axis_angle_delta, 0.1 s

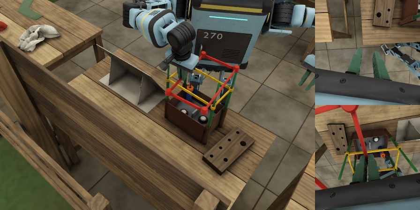R 492 -166 492, -16 7 -98, -43 -90 1, 5. L 352 351 390, 21 -21 -96, -71 -70 0, 24. Base. Camera 1245 -132 1195, -64 -11 -76, -17 99 0

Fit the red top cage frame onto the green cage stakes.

right position: -0.9 0.8 0.0; rotation: 0.00 0.00 1.00 9.5; gripper: 0.0
left position: 0.0 0.0 0.0; rotation: -0.26 -0.96 -0.08 0.1
base: 0.0 0.0 0.0
